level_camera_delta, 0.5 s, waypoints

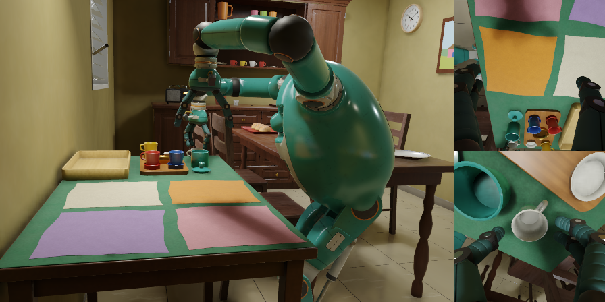R -114 246 1541, -1 100 1, -75 -1 66, 68, tips 0 -43 145, 12 42 146, -12 42 146. L -60 103 1043, 0 100 0, -97 0 -23, 126, tips 0 75 145, 12 -74 147, -12 -74 147. Base. Camera 1105, 1 17 98, 100 -4 0

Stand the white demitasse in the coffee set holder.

R500534499500495500501i500500500m500500500 L500500500 B500500500
